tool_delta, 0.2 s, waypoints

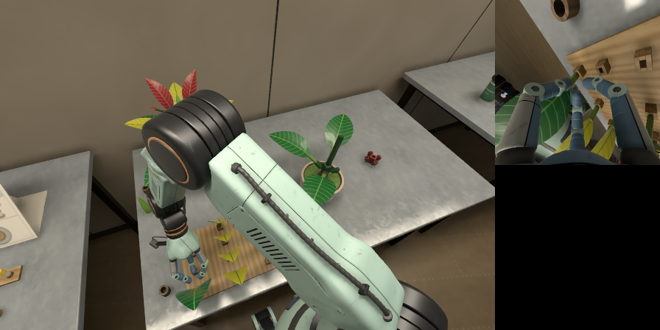R -158 732 153, 21 82 -53, 65 29 70, 20, tips 0 -18 146, 15 9 147, -16 9 147. Base. Head -20 53. Camera 811, 0 80 60, 100 0 0

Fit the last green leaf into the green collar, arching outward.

R497500525500500500499t500500500i500500499m500500500 B500500500
